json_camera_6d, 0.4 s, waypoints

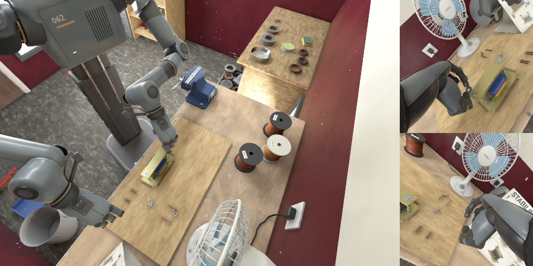R -277 237 570, -5 51 86, 87 44 -21, 10, tips 17 28 107, 26 65 109, 6 44 75, -13 40 66. L -134 50 732, -4 53 85, -63 -67 38, 4, tips 17 -30 107, 25 -57 109, 6 -44 64, -13 -42 57. Camera 790, 5 -51 -86
{"right": {"position": [-0.277, 0.237, 0.570], "rotation": [0.483, -0.741, 0.467, 0.874, 0.439, -0.209], "gripper": 0.010, "thumb": [0.017, 0.028, 0.107], "index": [0.026, 0.065, 0.109], "middle": [0.006, 0.044, 0.075], "ring": [-0.013, 0.040, 0.066]}, "left": {"position": [-0.134, 0.050, 0.732], "rotation": [-0.775, 0.518, -0.361, -0.630, -0.675, 0.385], "gripper": 0.004, "thumb": [0.017, -0.030, 0.107], "index": [0.025, -0.057, 0.109], "middle": [0.006, -0.044, 0.064], "ring": [-0.013, -0.042, 0.057]}}

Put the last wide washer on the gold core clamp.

{"right": {"position": [-0.277, 0.238, 0.570], "rotation": [0.483, -0.741, 0.467, 0.874, 0.439, -0.208], "gripper": 0.010, "thumb": [0.017, 0.028, 0.107], "index": [0.026, 0.065, 0.109], "middle": [0.006, 0.044, 0.075], "ring": [-0.013, 0.040, 0.067]}, "left": {"position": [-0.137, 0.053, 0.741], "rotation": [-0.753, 0.549, -0.363, -0.657, -0.656, 0.371], "gripper": 0.000, "thumb": [0.018, -0.037, 0.104], "index": [0.025, -0.051, 0.106], "middle": [0.006, -0.044, 0.064], "ring": [-0.013, -0.041, 0.057]}}
